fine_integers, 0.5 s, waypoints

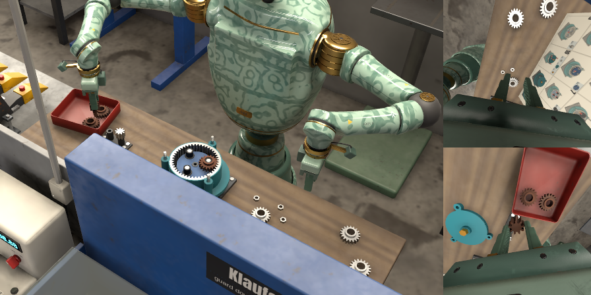R 414 -408 149, 0 1 -100, -80 -61 -1, 31. L 387 349 217, 0 0 -100, 99 16 0, 29. Base. Camera 1424 693 1404, -60 -37 -71, -54 84 3
41404,-40838,14925,-28073,13894,13,3085,38732,34906,21682,-20328,-23911,17,2908,0,0,0

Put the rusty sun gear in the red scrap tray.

41149,-53582,12358,-28147,13765,-86,44,38729,34909,21682,-20326,-23907,14,2908,4,17,3
